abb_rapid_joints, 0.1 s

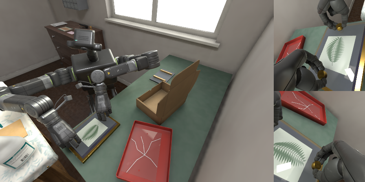R joints 128 56 -94 106 90 -65 25, 569 -201 34, 0 0 -100, 88 48 0, 17, tips 14 31 124, 24 63 125, 6 62 125, -10 40 63, -21 39 57. L joints 135 16 -95 111 80 -80 86, 482 -47 33, -1 0 -100, -98 20 1, 17, tips 16 -30 124, 24 -62 126, 6 -62 125, -10 -40 63, -21 -40 58. Torso joints 107. Base. Camera 934 -32 605, -67 28 -68, 40 92 -1
T_ROB_R: MoveAbsJ [128.4,55.6,-94.4,106.1,90.5,-65.4,24.6], vmax, fine, tool0;
T_ROB_R: g_MoveTo 16.9;
T_ROB_R: Set_thumb [14.3,30.6,123.8];
T_ROB_R: Set_index [23.7,62.7,125.3];
T_ROB_R: Set_middle [5.9,62.3,124.5];
T_ROB_R: Set_ring [-9.9,39.8,63.1];
T_ROB_R: Set_little [-20.9,39.1,56.5];
T_ROB_L: MoveAbsJ [135.1,15.5,-94.6,110.6,79.8,-79.7,86.4], vmax, fine, tool0;
T_ROB_L: g_MoveTo 17.3;
T_ROB_L: Set_thumb [15.7,-29.6,124.4];
T_ROB_L: Set_index [23.9,-62.0,125.8];
T_ROB_L: Set_middle [5.7,-61.7,124.6];
T_ROB_L: Set_ring [-9.8,-40.0,63.5];
T_ROB_L: Set_little [-21.2,-39.5,57.8];
Set_torso [107.2];
Set_base [0.0,0.0,0.0];

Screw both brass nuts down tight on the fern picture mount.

T_ROB_R: MoveAbsJ [133.0,51.1,-99.1,110.6,77.8,-75.1,59.6], vmax, fine, tool0;
T_ROB_R: g_MoveTo 2.2;
T_ROB_R: Set_thumb [16.3,45.7,119.2];
T_ROB_R: Set_index [22.1,54.1,122.6];
T_ROB_R: Set_middle [5.6,55.0,121.4];
T_ROB_R: Set_ring [-9.9,39.9,60.7];
T_ROB_R: Set_little [-20.0,40.1,55.0];
T_ROB_L: MoveAbsJ [129.9,22.8,-91.3,111.3,82.3,-66.8,56.5], vmax, fine, tool0;
T_ROB_L: g_MoveTo 2.3;
T_ROB_L: Set_thumb [16.7,-46.6,119.4];
T_ROB_L: Set_index [21.8,-51.5,122.8];
T_ROB_L: Set_middle [6.3,-54.4,121.8];
T_ROB_L: Set_ring [-9.8,-40.0,60.5];
T_ROB_L: Set_little [-20.6,-40.5,55.9];
Set_base [0.0,-0.1,0.0];
